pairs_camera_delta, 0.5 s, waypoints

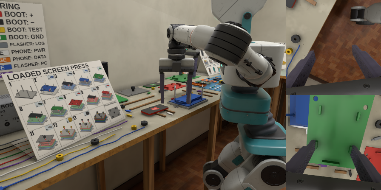R 273 -128 1314, 1 96 30, -71 -20 68, 84. L 129 21 849, 1 96 28, 99 2 -11, 89. Base. Camera 390, -1 -96 -28

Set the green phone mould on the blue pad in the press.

R: position x=+13 y=+43 z=-103 rotation rx=-0.9 ry=-0.1 rz=-0.4 grip=-14 | L: position x=+0 y=+0 z=+0 rotation rx=+0.1 ry=+0.0 rz=+0.0 | base forward=+0 left=+0 turn_left=+0.0
